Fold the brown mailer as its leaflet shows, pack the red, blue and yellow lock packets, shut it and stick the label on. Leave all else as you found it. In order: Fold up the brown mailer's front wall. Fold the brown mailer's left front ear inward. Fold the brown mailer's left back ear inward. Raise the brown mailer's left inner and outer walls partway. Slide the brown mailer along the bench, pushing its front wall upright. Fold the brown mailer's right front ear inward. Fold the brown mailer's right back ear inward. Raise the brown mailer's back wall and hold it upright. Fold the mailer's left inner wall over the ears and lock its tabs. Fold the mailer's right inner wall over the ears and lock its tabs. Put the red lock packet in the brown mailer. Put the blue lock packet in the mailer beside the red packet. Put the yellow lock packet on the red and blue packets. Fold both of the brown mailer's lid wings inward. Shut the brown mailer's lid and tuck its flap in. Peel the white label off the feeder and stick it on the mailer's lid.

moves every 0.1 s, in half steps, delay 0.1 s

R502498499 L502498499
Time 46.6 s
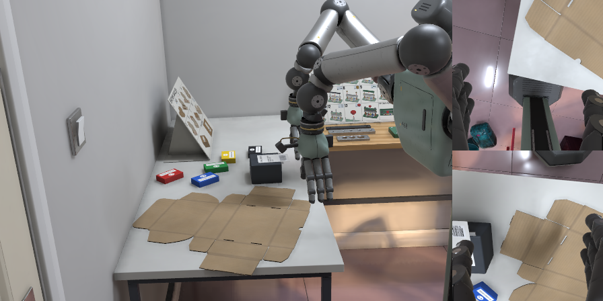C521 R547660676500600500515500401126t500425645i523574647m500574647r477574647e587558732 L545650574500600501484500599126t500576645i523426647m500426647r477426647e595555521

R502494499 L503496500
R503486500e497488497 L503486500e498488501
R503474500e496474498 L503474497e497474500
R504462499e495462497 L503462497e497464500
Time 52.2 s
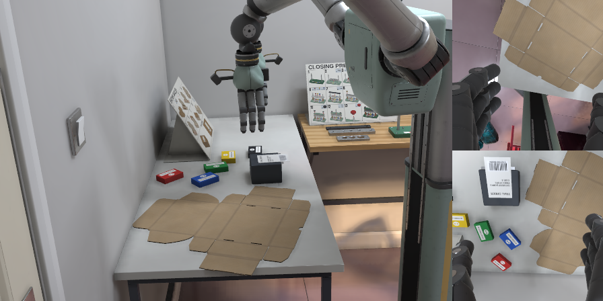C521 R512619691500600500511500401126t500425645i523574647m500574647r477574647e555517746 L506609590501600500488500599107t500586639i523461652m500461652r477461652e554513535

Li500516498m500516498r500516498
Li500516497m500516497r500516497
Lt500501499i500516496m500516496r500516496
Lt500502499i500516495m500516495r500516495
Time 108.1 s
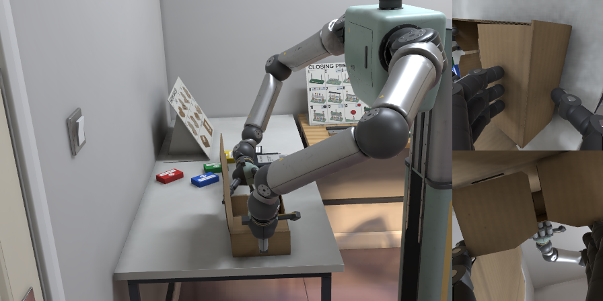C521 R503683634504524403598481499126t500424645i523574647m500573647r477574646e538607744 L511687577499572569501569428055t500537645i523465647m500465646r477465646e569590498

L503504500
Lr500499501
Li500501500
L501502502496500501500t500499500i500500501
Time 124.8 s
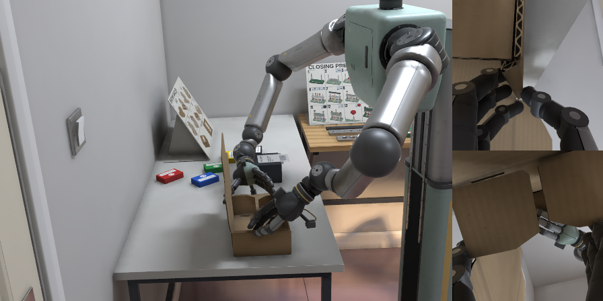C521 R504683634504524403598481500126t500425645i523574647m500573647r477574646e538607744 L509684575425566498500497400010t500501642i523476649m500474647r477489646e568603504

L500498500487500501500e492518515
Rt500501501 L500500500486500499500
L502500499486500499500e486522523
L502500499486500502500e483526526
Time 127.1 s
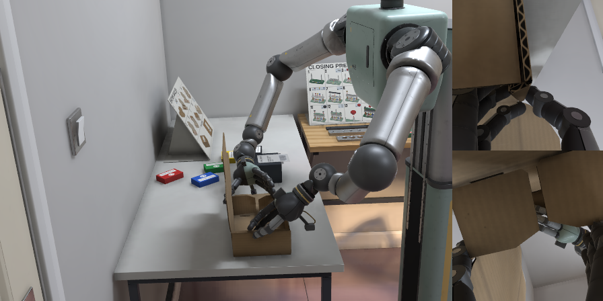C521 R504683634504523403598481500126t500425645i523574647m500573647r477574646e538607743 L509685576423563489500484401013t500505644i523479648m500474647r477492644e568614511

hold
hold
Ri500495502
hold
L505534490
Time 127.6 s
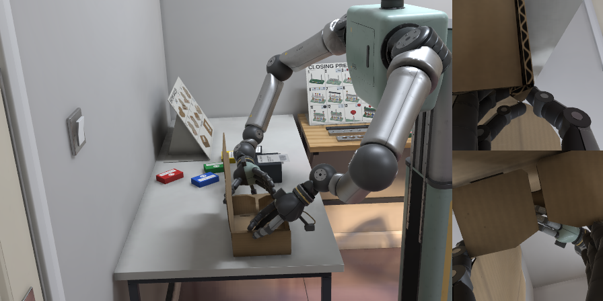C521 R504683634504523403598481500126t500425645i523573647m500573647r477574646e538607743 L509685576422562490500484401014t500505644i523479647m500474647r477493644e568614511

Ri500495502 L505536490
L505538490r500494504
Lr500493504
Lr500492504
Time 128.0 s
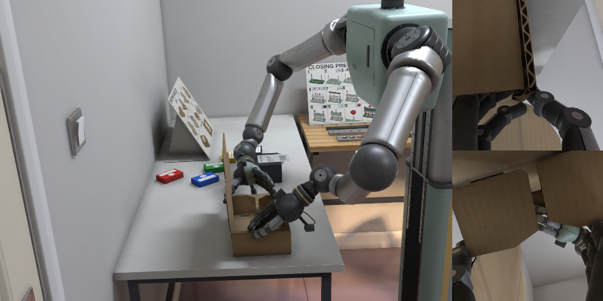C521 R504683634504523403598481500126t500425645i523573647m500573647r477574646e538607743 L509686576422562490501484401014t500506644i523480647m500474647r477493643e568614511

Ri500496502
Lr500492504
Lr500493504
L508538491
Ri500495501 L508540491
hold
Rt500501500 L509540489
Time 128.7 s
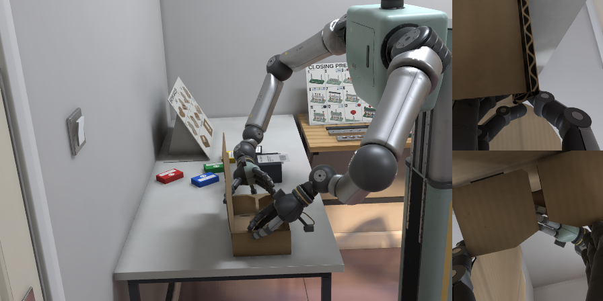C521 R504683634504523403598481500126t500425645i523574647m500573647r477574646e538607743 L508686576422562490501485401015t500506644i523480647m500474647r477493641e568615511

hold
hold
Ri500497502 L509528489
L509518489
R502514499501500504500t500501501i500497502 L509508489
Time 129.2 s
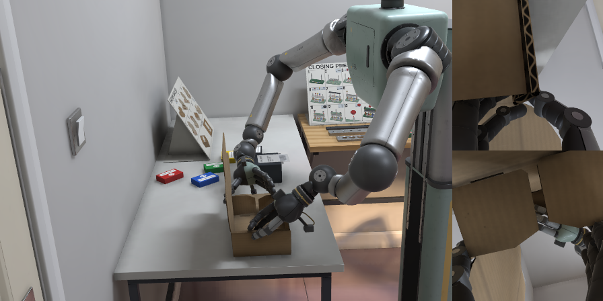C521 R504683634504523403598481500126t500425645i523573646m500573647r477574646e538607743 L508686576422562490501484401015t500506644i523480647m500474647r477493641e568615511

R503510500501500502500 L508500491e507500496
R503508500500502503500 Lr500500503e509502498
R504506502500502503500i500495502 L506502495t500496498i500510497r500503502
R504506502500500503500i500495502 Lt500498498i500511497r500504501
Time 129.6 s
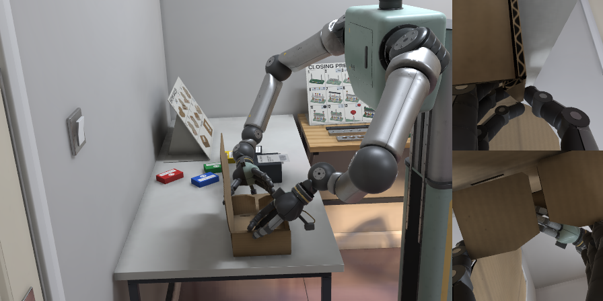C521 R503684634504524403598479499126t500424645i523575647m500573647r477574646e538607744 L509685575424564489500483401012t500503644i523476649m500474647r477491644e569615511

Lr500501502
Lr500496503
Lr500490504
R501506502
R501502502500500497500
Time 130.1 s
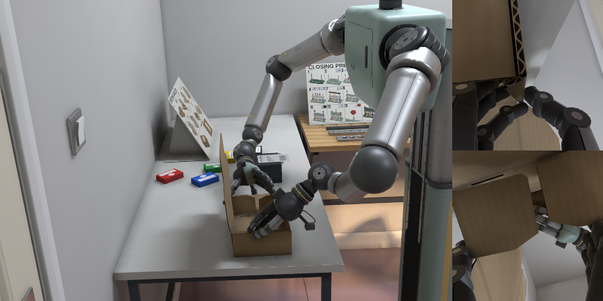C521 R504684634504524403598479499126t500424645i523574647m500573647r477574646e538607744 L509685575424564488501483402012t500504643i523476649m500474647r477495645e569614511

R500500500500500494500
hold
R502500499500500500500t500501500i500501499
Rt500499500i500503499
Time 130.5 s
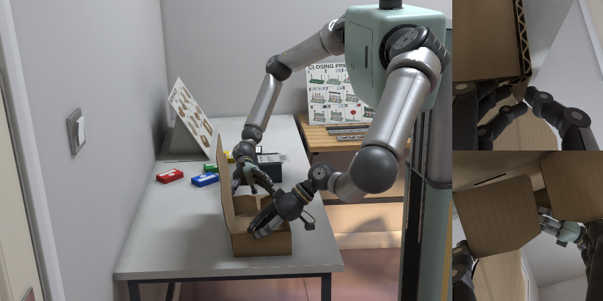C521 R504683634505524403597476499126t500425645i523571648m500573647r477574646e538607744 L509685574424564488501483402012t500504643i523476649m500474647r477494645e569614510

hold
Ri500502499
hold
R501502502
hold
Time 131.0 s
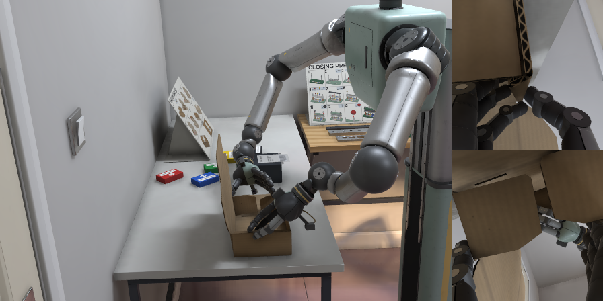C521 R504684634505524403597476499126t500424645i523573647m500573647r477574646e538607744 L509685574424564488501483402012t500504643i523476649m500474647r477494645e569614511

Ri500501500
hold
hold
L504500502502502499500
L504498502506502498500
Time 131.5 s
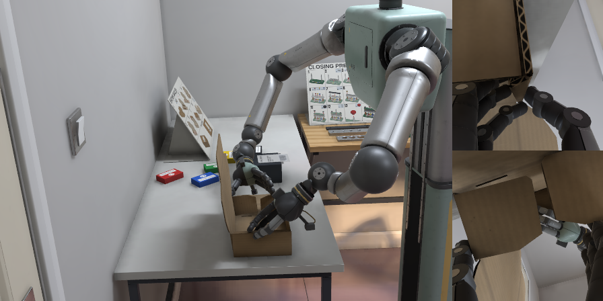C521 R504684634505524403597476499126t500424645i523574647m500573647r477574646e538607744 L509685574424564488501483402012t500504643i523476649m500474647r477494645e569614511

L504494502510500499500
L506492500513500499500
Ri500499500
Lr500496501
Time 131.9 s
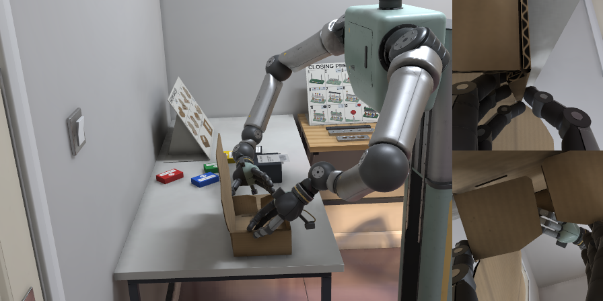C521 R504684634505524403597476499126t500424645i523575646m500573647r477574646e538607744 L509684574425565493501490400012t500504643i523478648m500473647r477491646e573612506

Lt500498498r500494501
Ri500498500 Lr500491501
Lr500489502
Lt500498498r500487503
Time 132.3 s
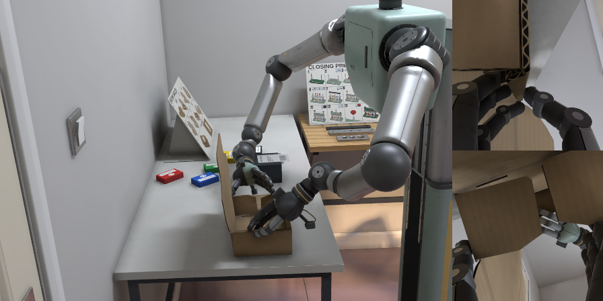C521 R504684634505524403597476499126t500424645i523574646m500573647r477574646e538607744 L509684574425565493501490400012t500504642i523478648m500473647r477490645e574611505

Ri500499501 L504500502r500487504
Ri500499501 L505500503
hold
Li500508498r500509498
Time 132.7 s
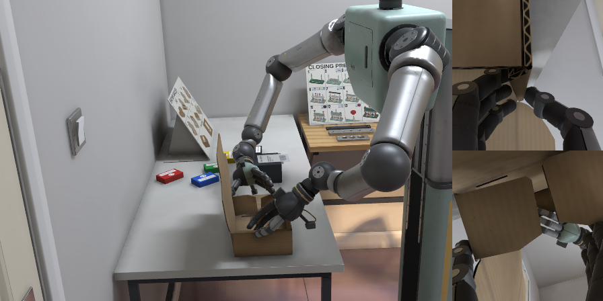C521 R504684634505524403597476499126t500424645i523575646m500573647r477574646e538607744 L509684574425566493501490400013t500505642i523479648m500473647r477478649e574611506

Ri500498501 Li500509498
hold
R503498500 L503498500501502502500i500509498
R508498501 L503500500502506506500t500496498
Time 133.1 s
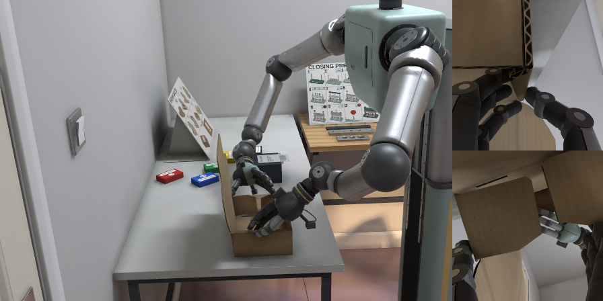C521 R504684634505524403597476499126t500424645i523574646m500573647r477574646e538607744 L509684575425566494500491400014t500505642i523480648m500473647r477488647e574611506

R511500501i500498501 L504500499504510510500
R510502499 L504500499504512510500
R507504499t500501500 L504498499504512510500
R506508500 L504500499505512512500
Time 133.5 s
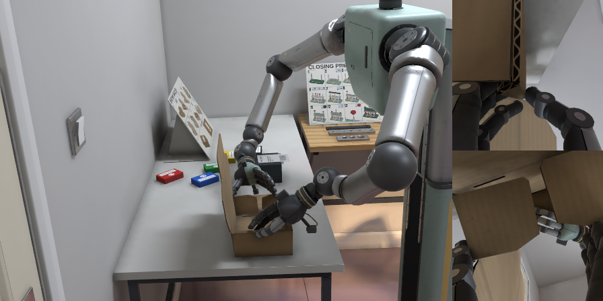C521 R505684634505524403597476499126t500423645i523574647m500573647r477574646e539607744 L510684575420561501494493400014t500505642i523481648m500473647r477488647e576610504

R504510502 L503500500504508510500
Rt500501500 L503498500501504504500
hold
hold
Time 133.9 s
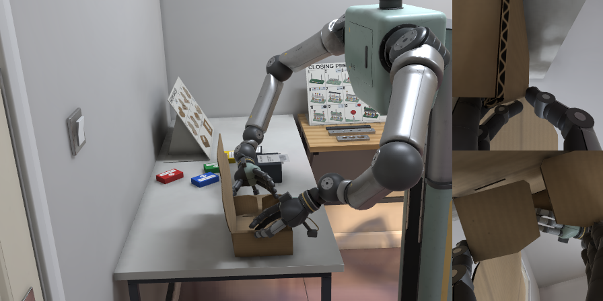C521 R505684634505524403597475499126t500425645i523574647m500573647r477574646e539607744 L510684574418556506489495401014t500506642i523481648m500473647r477488647e578609502

Rt500499500
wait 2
L500500500
hold
Ri500499500 L500498500
hold
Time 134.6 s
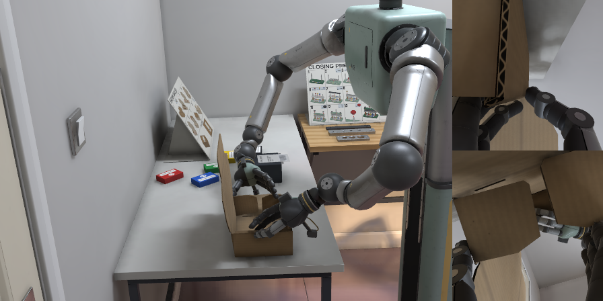C521 R505684634505524403597474499126t500424645i523574647m500573647r477574646e539607744 L510684575418557506489495401014t500506642i523481648m500473647r477488647e578609502

hold
hold
Rt500503500
Rt500504500
hold
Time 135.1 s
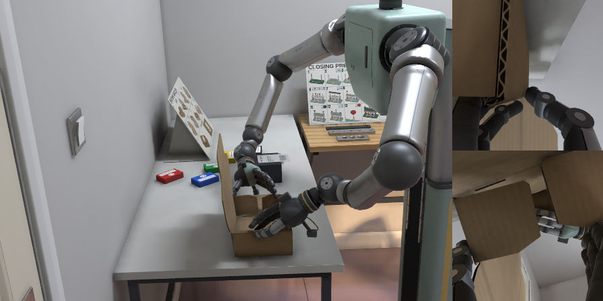C521 R505684634505524403597474499126t500426645i523574646m500573647r477574646e539607744 L510684575418557506489495401014t500506642i523481648m500473647r477488647e578609502

hold
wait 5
Lr500507498
hold
hold
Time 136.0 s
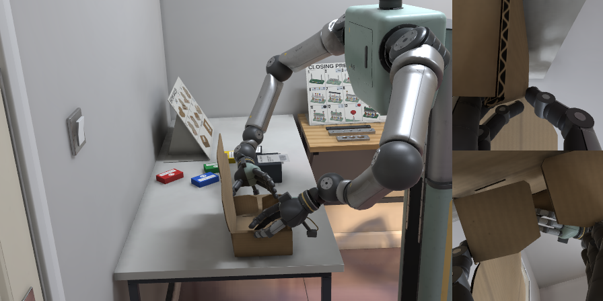C521 R505684634505524403597474499126t500428645i523574646m500573647r477574646e539607744 L510684575418557506489495401014t500506642i523481648m500473647r477491646e578609502

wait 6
Rt500502499
hold
Rt500502499
Rt500503500
Rt500504501
Rt500504500
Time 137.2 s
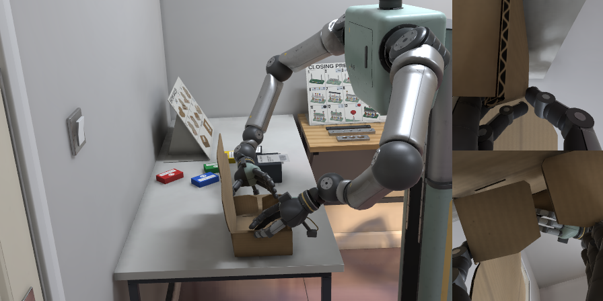C521 R505684634505524403597474499125t500431644i523574646m500573647r477574646e539607744 L510684575418557506489495401014t500506642i523481648m500473647r477495645e578609502

Rt500502500
Rt500500499
Rt500500499
hold
Rt500502499
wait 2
R506506500
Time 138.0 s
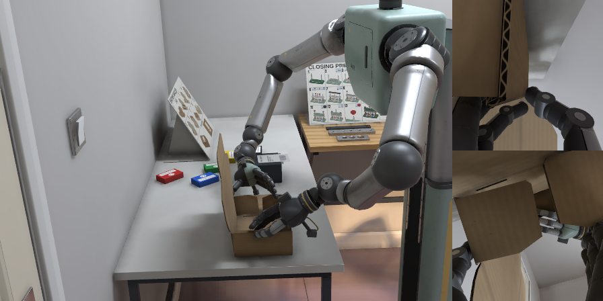C521 R505685634505524403597475499124t500432643i523574646m500573647r477574646e539607744 L510684574418557506489495401014t500506642i523481648m500473647r477495645e578609502

R506510500
R506514500
R506516500t500506503
Rt500512504
Rt500517505
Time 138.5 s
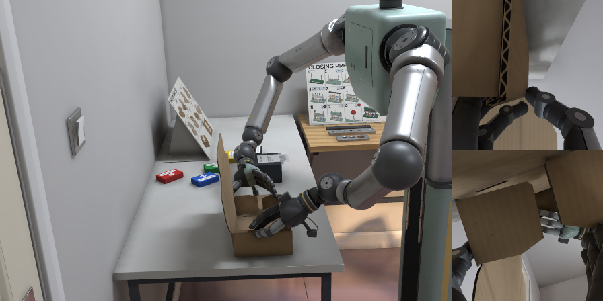C521 R505685634506523403597474499123t500433643i523576645m500573647r477574646e539608743 L510684575418557506489495401014t500506642i523481648m500473647r477495645e578609502

Rt500520504
Rt500518503
Rt500510501
Rt500503499
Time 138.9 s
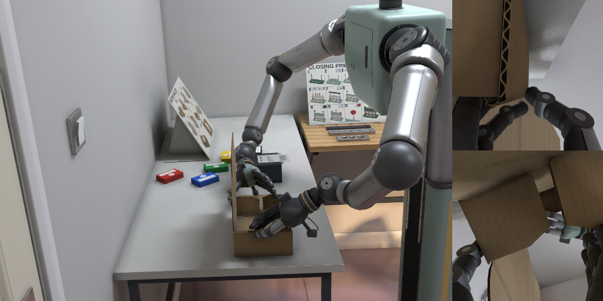C521 R504685635505524403596473499112t500444647i523578644m500573647r477574646e539608743 L510684574418557506489495401014t500506642i523481648m500473647r477495645e578609502

Rt500498498
hold
hold
Rt500503499
Rt500503499
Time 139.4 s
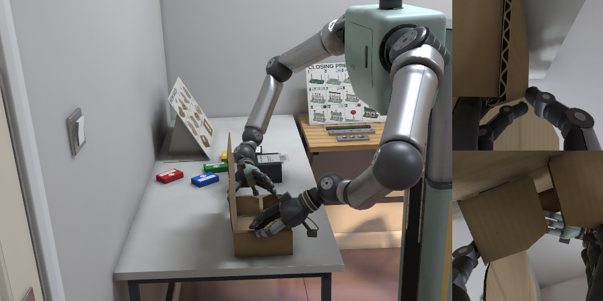C521 R504685634506524403596473499116t500440645i523578645m500573647r477574646e539608743 L510684574418557506489495401014t500506642i523481648m500473647r477495645e578609502

hold
hold
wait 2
L503502500499500496500
L503506500499500490500
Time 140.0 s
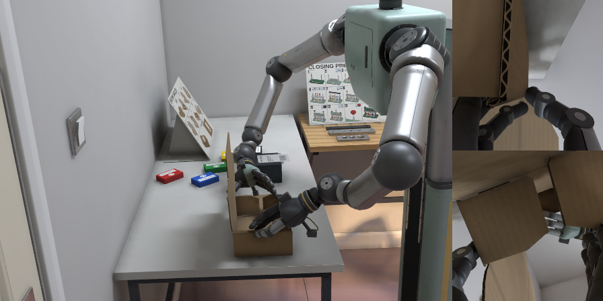C521 R504685634506524403596473499116t500440644i523578645m500573647r477574646e538608743 L510684575418557506489495401014t500506642i523481648m500473647r477495645e578609502

L503508500499500487500
L506512500500500484500
L506514500498500486500
L507514499498502486500
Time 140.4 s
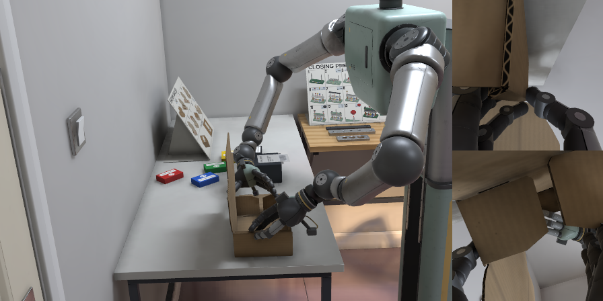C521 R504685634506524403596473499116t500439644i523578645m500573647r477574646e538608743 L509685574423563506490497401014t500505642i523481648m500473647r477496644e578606500

L507518499497502487500e493484495
L509522498498500489500e492490499
Li500508498r500497503
Li500509498
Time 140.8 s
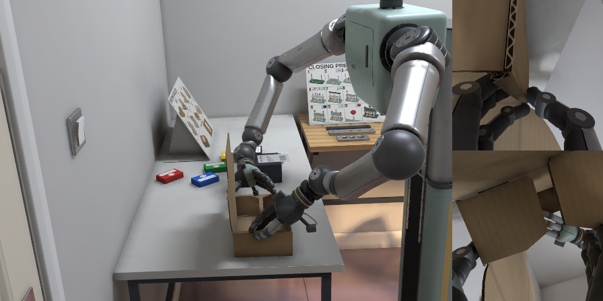C521 R505685634506524403596473499117t500439644i523577645m500573647r477574646e538608743 L509686575427568506489498401015t500506642i523482648m500473647r477497643e577602499

hold
hold
L509526498
L509530498
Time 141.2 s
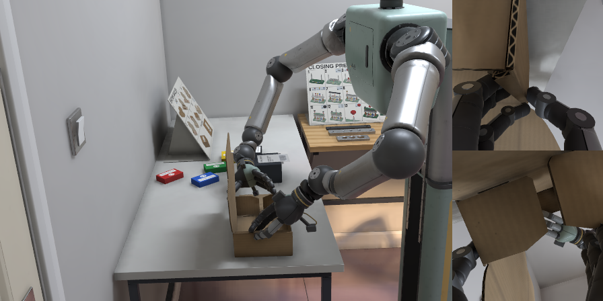C521 R505685634506524403596473499117t500439644i523577645m500573647r477574646e538608743 L509686575427568506489498401015t500507642i523482649m500473647r477498643e577602499

hold
hold
L507532496
L509536495
Lr500497502
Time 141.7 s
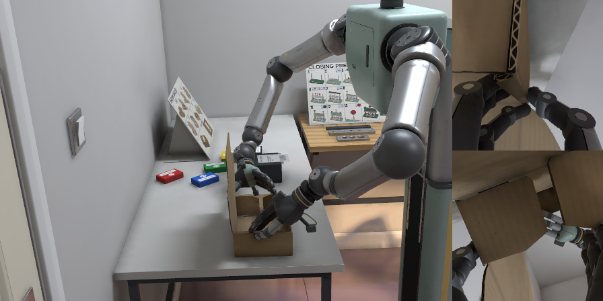C521 R505685634506524403596473499117t500439644i523577645m500573647r477574646e538608743 L509686575426567507489498401016t500507643i523483648m500473647r477498643e577602499

Lr500494504
Lr500493504
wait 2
L510538496
L510540496
L509542495
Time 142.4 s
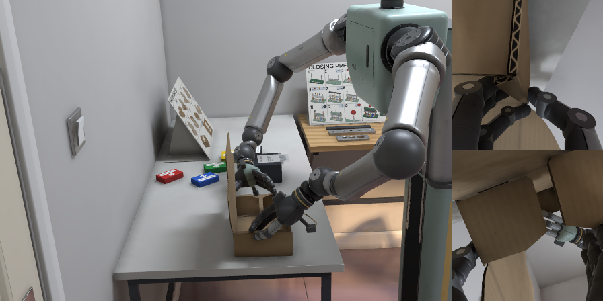C521 R505685634506524403596473500117t500439643i523577645m500573647r477574646e538608743 L509686575426567507490499401016t500507643i523484648m500473647r477498642e577602499

L509544495
hold
L510544494
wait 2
R506510500500500503500 L509538495495502494500
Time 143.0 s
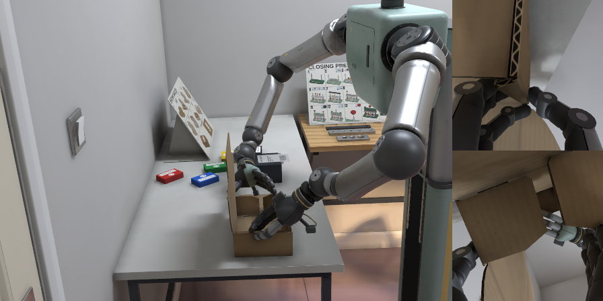C521 R505685634506523403596473500117t500439643i523577645m500573647r477574646e538608742 L509686575426567507490499401016t500508643i523484648m500473647r477499641e577603499

R506508500500500500500 L509532495493502498500
R504506502499502498500 L510524496494502502500
R504502502499502496500t500503500 L509516498495500507500
R503498500500500494500t500502499 L507512499496500511500
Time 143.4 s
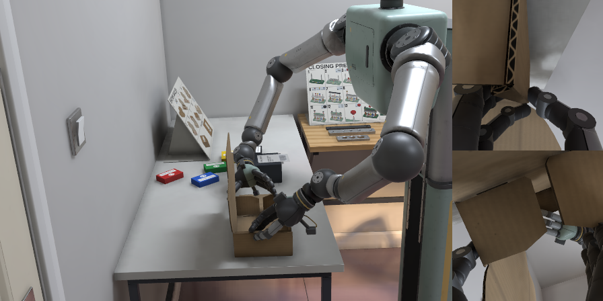C521 R505685634506523403596471499117t500439643i523576645m500573647r477574646e538608743 L509686575423564507489498401016t500507643i523483648m500473647r477498642e577604500

R502496499500500494500t500501499i500498501 L506506498498500513500r500497502
R500496500500500494500i500498501 L504502499498500515500r500496503e492522515
R500496500499500496500t500500499 L503498500498500515500r500495503
R500496500 L501498502496500511500r500495503
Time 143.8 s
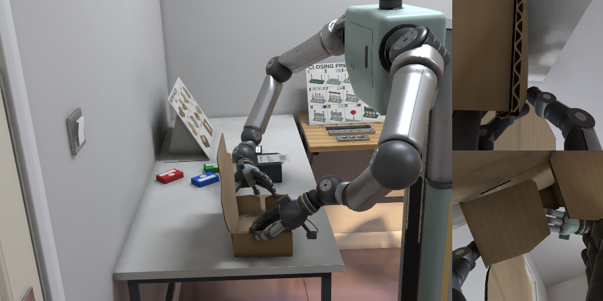C521 R505685634508523403594466499116t500439643i523573647m500573647r477574646e538608743 L509686574417556507490496401016t500507643i523483648m500473647r477496644e577610503

Rt500499499 L503498500
Lr500498500
hold
R503498500 L503498500500500500500
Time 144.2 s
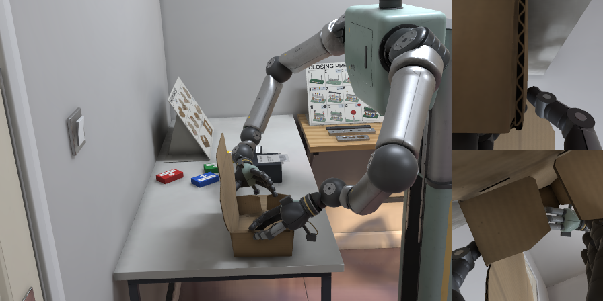C521 R504685634508523403594465499117t500439642i523573647m500573647r477574646e539608743 L509685574415552506490495401015t500507643i523483648m500473647r477494646e577612504

L500500500r500504498
L497502503r500506497
hold
Lr500501500
